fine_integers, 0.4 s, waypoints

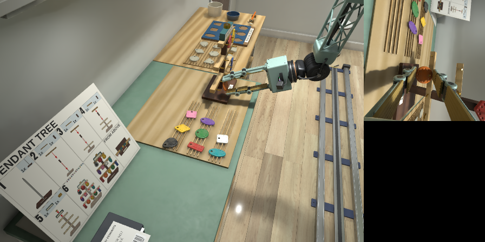R 845 -295 953, 86 35 -38, 38 6 92, 52. Base. Camera 479 644 1656, 40 -61 -68, -84 -55 0
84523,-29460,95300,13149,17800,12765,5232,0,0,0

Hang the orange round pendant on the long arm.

85156,-29298,94475,11702,16227,13888,4865,-2,-13,0
